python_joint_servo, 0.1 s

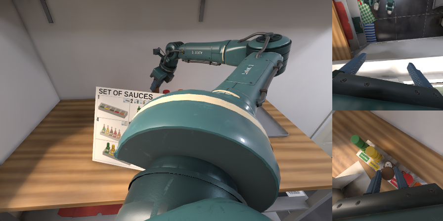R joints 69 122 -81 93 -75 50 -9, 259 -703 1062, 47 -19 -86, -38 -93 0, 34. L joints 135 35 -114 86 126 -97 46, 459 189 1254, 0 0 -100, 0 100 0, 110. Torso joints 455. Base. Head -76 36. Camera 51 -85 1398, 20 -78 -59, -97 -25 0
right.servo_j([1.206, 2.136, -1.414, 1.626, -1.305, 0.878, -0.156])
right.gripper.move(0.034)
left.servo_j([2.364, 0.608, -1.986, 1.508, 2.195, -1.695, 0.802])
left.gripper.move(0.110)
torso.move(0.455)
base.move(0.000, 0.000, 0.000)
head.move(-1.322, 0.633)

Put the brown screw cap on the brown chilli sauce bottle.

right.servo_j([1.199, 2.114, -1.404, 1.605, -1.308, 0.883, -0.151])
right.gripper.move(0.024)
left.servo_j([2.363, 0.607, -1.987, 1.506, 2.195, -1.695, 0.801])
